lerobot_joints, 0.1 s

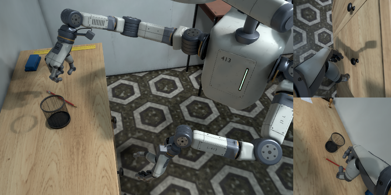R joints 81 84 -54 70 90 -79 -15, 435 -521 332, 1 1 -100, 100 0 1, 17, tips 17 24 106, 17 70 108, 6 43 74, -10 40 66, -21 39 60. L joints 53 7 -74 85 34 -64 152, 483 -156 112, 19 -86 -47, -49 -50 71, 59, tips 16 -10 124, 21 -83 125, 4 -84 125, -12 -84 122, -27 -86 109. Torso joints 391. Camera 830 117 909, -59 -40 -71, -56 83 0
{"right_j1.pos": 81.2, "right_j2.pos": 83.9, "right_j3.pos": -54.3, "right_j4.pos": 70.2, "right_j5.pos": 89.6, "right_j6.pos": -78.8, "right_j7.pos": -14.9, "right_grip.pos": 18, "right_thumb_x.pos": 16.6, "right_thumb_y.pos": 24.5, "right_thumb_z.pos": 106.3, "right_index_x.pos": 16.9, "right_index_y.pos": 69.6, "right_index_z.pos": 107.7, "right_middle_x.pos": 5.9, "right_middle_y.pos": 43.1, "right_middle_z.pos": 73.8, "right_ring_x.pos": -9.9, "right_ring_y.pos": 39.9, "right_ring_z.pos": 66.4, "right_little_x.pos": -21.0, "right_little_y.pos": 39.4, "right_little_z.pos": 59.9, "left_j1.pos": 53.3, "left_j2.pos": 7.4, "left_j3.pos": -73.8, "left_j4.pos": 85.0, "left_j5.pos": 33.8, "left_j6.pos": -64.3, "left_j7.pos": 151.6, "left_grip.pos": 61, "left_thumb_x.pos": 15.5, "left_thumb_y.pos": -9.7, "left_thumb_z.pos": 124.0, "left_index_x.pos": 20.7, "left_index_y.pos": -83.4, "left_index_z.pos": 125.3, "left_middle_x.pos": 4.2, "left_middle_y.pos": -83.6, "left_middle_z.pos": 124.9, "left_ring_x.pos": -12.4, "left_ring_y.pos": -84.0, "left_ring_z.pos": 121.9, "left_little_x.pos": -27.4, "left_little_y.pos": -85.8, "left_little_z.pos": 108.9, "t1.pos": 391.1}

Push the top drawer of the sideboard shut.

{"right_j1.pos": 81.2, "right_j2.pos": 83.9, "right_j3.pos": -54.3, "right_j4.pos": 70.2, "right_j5.pos": 89.6, "right_j6.pos": -78.8, "right_j7.pos": -14.9, "right_grip.pos": 18, "right_thumb_x.pos": 16.6, "right_thumb_y.pos": 24.4, "right_thumb_z.pos": 106.3, "right_index_x.pos": 17.0, "right_index_y.pos": 69.8, "right_index_z.pos": 108.0, "right_middle_x.pos": 5.8, "right_middle_y.pos": 43.2, "right_middle_z.pos": 73.6, "right_ring_x.pos": -10.1, "right_ring_y.pos": 40.6, "right_ring_z.pos": 66.0, "right_little_x.pos": -21.2, "right_little_y.pos": 39.1, "right_little_z.pos": 59.6, "left_j1.pos": 52.3, "left_j2.pos": 12.3, "left_j3.pos": -73.0, "left_j4.pos": 94.3, "left_j5.pos": 33.9, "left_j6.pos": -68.1, "left_j7.pos": 153.2, "left_grip.pos": 61, "left_thumb_x.pos": 15.6, "left_thumb_y.pos": -9.4, "left_thumb_z.pos": 124.0, "left_index_x.pos": 20.9, "left_index_y.pos": -83.1, "left_index_z.pos": 125.4, "left_middle_x.pos": 4.3, "left_middle_y.pos": -83.5, "left_middle_z.pos": 124.8, "left_ring_x.pos": -12.4, "left_ring_y.pos": -84.2, "left_ring_z.pos": 121.9, "left_little_x.pos": -27.4, "left_little_y.pos": -85.9, "left_little_z.pos": 108.9, "t1.pos": 391.0}
